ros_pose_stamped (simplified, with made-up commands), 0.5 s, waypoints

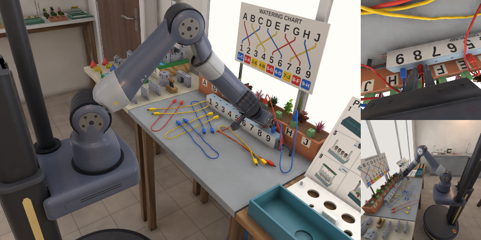R 681 -128 890, 70 10 -71, -15 99 0, 17. Base. Camera -159 -787 1532, 48 70 -53, 83 -55 1
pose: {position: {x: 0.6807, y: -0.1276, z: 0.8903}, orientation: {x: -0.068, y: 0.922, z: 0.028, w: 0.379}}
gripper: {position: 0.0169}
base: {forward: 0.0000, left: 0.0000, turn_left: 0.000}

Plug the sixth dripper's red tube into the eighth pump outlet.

pose: {position: {x: 0.6801, y: -0.1267, z: 0.8885}, orientation: {x: -0.068, y: 0.925, z: 0.027, w: 0.372}}
gripper: {position: 0.0318}
